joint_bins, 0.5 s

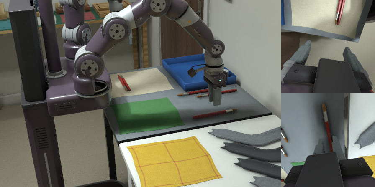R joints 9 41 7 90 1 39 -12, 521 -259 65, 5 1 -100, 4 -100 -1, 26. L joints 43 0 28 113 14 50 -143, 282 336 145, 0 -26 -97, -100 0 0, 94. Torso joints 642. Base. Camera -84 -1514 766, 22 87 -43, 96 -26 -5

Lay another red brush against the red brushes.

129 133 130 125 128 125 130 69 128 128 128 128 128 128 128 255 128 128 128 128
